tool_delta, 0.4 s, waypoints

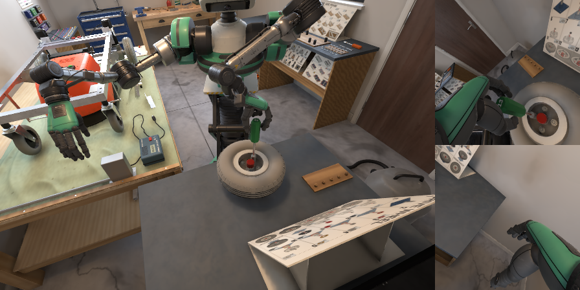R -448 409 471, 0 100 0, 39 0 -92, 95, tips 15 -8 124, 21 102 126, 4 102 125, -12 103 122, -27 100 104. L 97 436 538, -1 100 0, -97 -1 -24, 39, tips 15 -20 124, 24 -74 125, 6 -74 125, -10 -41 66, -21 -39 60. Base. Camera 690, -5 69 73, 100 7 0

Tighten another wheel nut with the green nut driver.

R500500500500500500501t500499500i500501499m500500500l500501499 L500500500500500501491t500495500i499505500m500505500l500500500 B500500500
